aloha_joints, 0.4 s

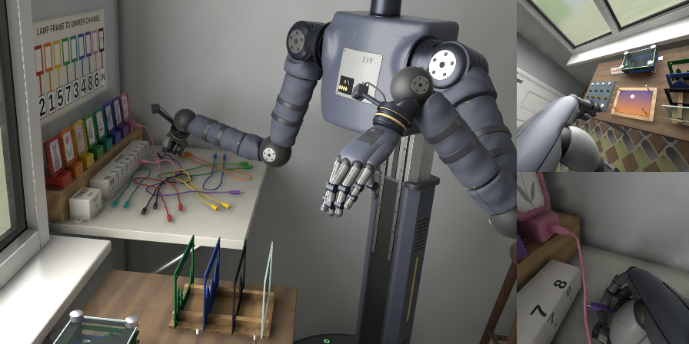R joints 5 10 63 91 -29 -66 85, 250 -723 15, 35 -34 -87, -70 -71 0, 1, tips 17 35 106, 19 57 108, 6 45 64, -10 43 56, -22 42 51. L joints 17 45 2 139 45 -107 33, 423 292 260, 0 0 -100, -100 0 0, 96, tips 15 12 123, 21 -106 124, 4 -106 125, -13 -107 122, -28 -104 102. Torso joints 754. Base. Camera 1149 934 646, -59 -74 -34, -79 61 5
[0.298, 0.778, 0.032, 2.429, 0.779, -1.873, 0.572, 1.00, 0.015, 0.012, 0.123, 0.021, -0.106, 0.124, 0.004, -0.106, 0.125, -0.013, -0.107, 0.122, -0.028, -0.104, 0.102, 0.087, 0.171, 1.094, 1.585, -0.511, -1.151, 1.477, 0.01, 0.017, 0.035, 0.106, 0.019, 0.057, 0.108, 0.006, 0.045, 0.064, -0.010, 0.043, 0.056, -0.022, 0.042, 0.051, 0.754, 0.000, 0.000, 0.000]

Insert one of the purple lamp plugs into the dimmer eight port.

[0.298, 0.779, 0.032, 2.430, 0.780, -1.873, 0.573, 1.00, 0.015, 0.012, 0.123, 0.021, -0.106, 0.124, 0.004, -0.106, 0.125, -0.013, -0.107, 0.122, -0.028, -0.104, 0.102, 0.140, 0.191, 1.086, 1.515, -0.583, -1.116, 1.565, 0.00, 0.018, 0.039, 0.104, 0.020, 0.052, 0.106, 0.007, 0.044, 0.063, -0.010, 0.042, 0.056, -0.022, 0.041, 0.051, 0.754, 0.000, 0.000, 0.000]
